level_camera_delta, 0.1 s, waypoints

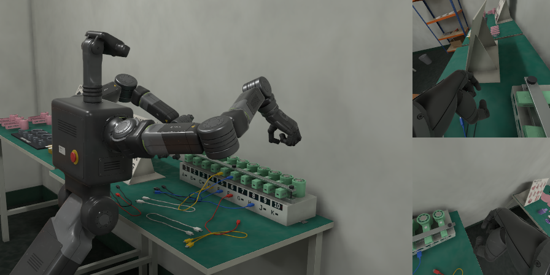R 258 453 1690, -4 96 29, 98 10 -18, 11, tips 17 29 107, 17 66 108, 6 43 74, -10 40 65, -21 39 60. L -147 654 2196, 17 94 30, 88 -1 -47, 13, tips 17 -27 106, 18 -67 108, 6 -43 74, -10 -40 66, -21 -39 60. Base. Camera 776, 0 25 97, 100 -1 0

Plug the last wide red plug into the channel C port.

R500500499500501500500t500500499i500500500m500500500r500500500l500500500 L422519443502458500499t500500500i499500499m500500500r500500499l500500500 B500500500
